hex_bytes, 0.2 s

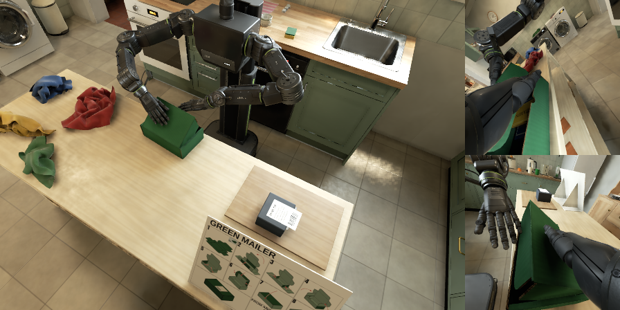R -288 833 852, 39 88 26, 48 5 -88, 24, tips 46 87 62, 23 119 83, 3 129 85, -15 121 82, -33 104 71. L -131 867 873, -17 98 4, 96 18 -24, 25, tips 47 -87 62, 22 -121 81, 3 -129 86, -15 -122 82, -33 -105 70. Base. Camera 1769, 4 81 59, 100 -5 0

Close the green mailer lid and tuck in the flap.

7F980580E7E97EE800B3D8008008008038117E18008008008008008008008008007BB7F8835800800800B0580080080080080080080080080080080080080180B80F800800800
